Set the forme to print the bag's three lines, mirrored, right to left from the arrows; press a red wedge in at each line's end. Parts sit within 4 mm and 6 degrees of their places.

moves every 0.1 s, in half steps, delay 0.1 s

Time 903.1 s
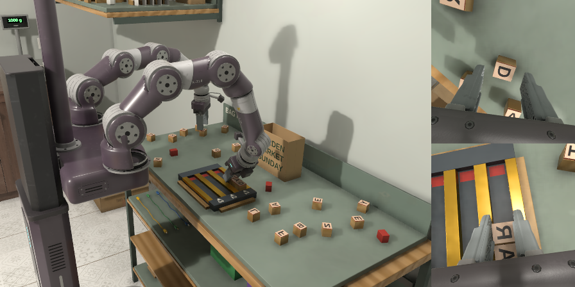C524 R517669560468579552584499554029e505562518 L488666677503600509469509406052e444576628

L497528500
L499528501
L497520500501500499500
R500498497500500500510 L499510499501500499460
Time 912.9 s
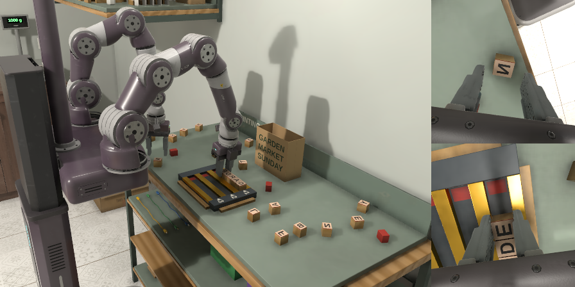C524 R511669569492598517585498553029e489554536 L448665598500600500400500503052e430541590

hold
L501512499500500500492
L501524496501502501500
L500532497
L500532497
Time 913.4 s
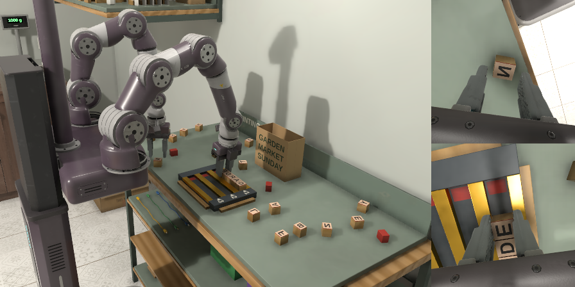C524 R511669569492598517585498553029e489554536 L448668598499600500400499503044e433543591

L499524499
R500502497499500499510 L497512497501500499460
R500502497499500499507 L501504499501500499460
R500502497500500500500 L501500499500500500490
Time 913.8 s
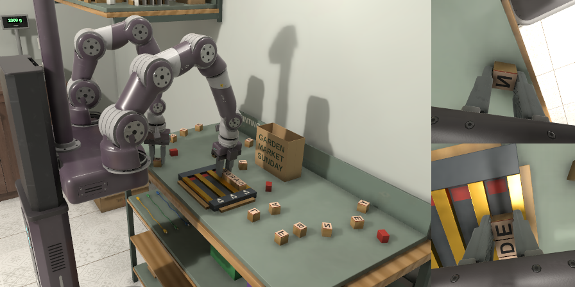C524 R512669569492598517585498553029e489554536 L448673597499600500400499504029e436548592

L501500499500500500490
L500500500500500500490
hold
R499496499 L499498499
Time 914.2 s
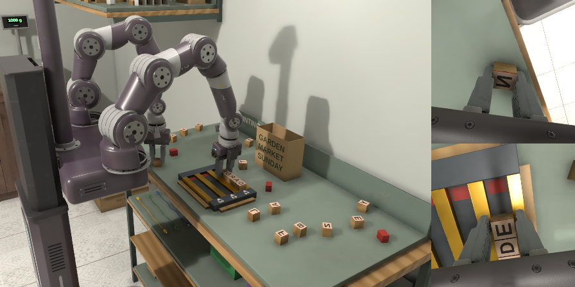C524 R512670569492598517585498553036e490554536 L448673597499600500400499504029e436548592

R497482500 L499484499
R500464497 L499464499
R508450486500502500500 L503436497500494500500
R521446467500504500500 L513422493500488500500
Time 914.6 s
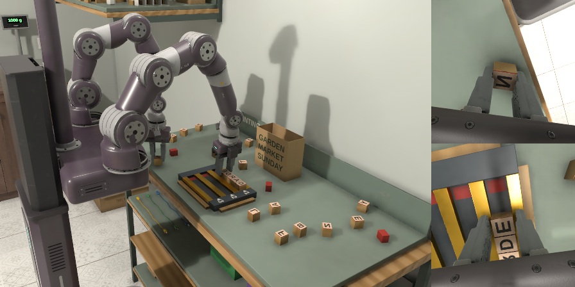C524 R512666569492598517585498553036e488551535 L448670598500600500400500504029e434545591

R546460438500508500500 L552432478500480500500
R568480413499514501516 L594454463500474500500
R578494400499516501500 L620476454499468501500
R580498397499516501500 L627490453499462499500
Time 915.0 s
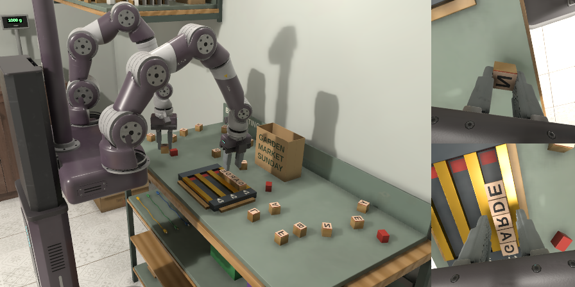C524 R521658557493598517588498547050e491546525 L459656594500600501400500490029e430537585

R578500397497518500500 L625498451500462497500
R576500396497518500500 L624500453500462497500
R575500397497516500500 L621502453499466499500
R573504401497516500500 L617508454499470499500
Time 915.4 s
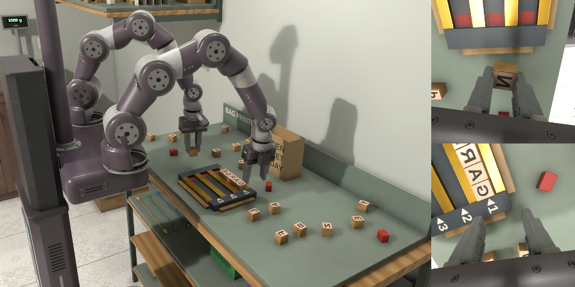C524 R538658535494598518593499536052e499548512 L486655584499600501407499463029e443543579

R564512417499512499500 L593526465500478497500
R549520438499508499500 L562540476500484497500
R524526470 L530542490
R504530496 L507538498
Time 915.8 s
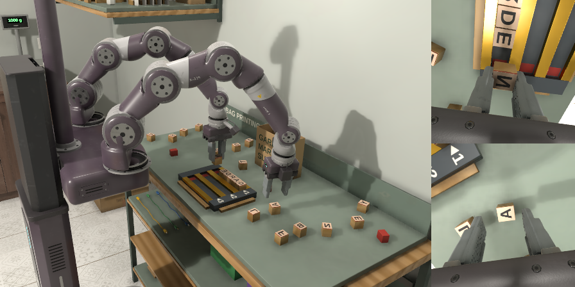C524 R552660517495598518596500527052e507554501 L506660576499600501415499448029e455556575

R496520504 L497522503
L496508501
hold
L499498499
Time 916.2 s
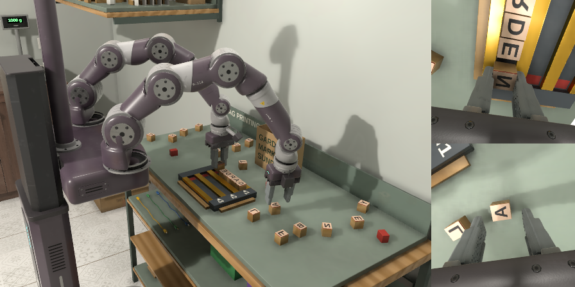C524 R553665516495598517596500527052e508557501 L507665576499600500415500447029e458560575

hold
hold
L496498501
R497498503 L494498503
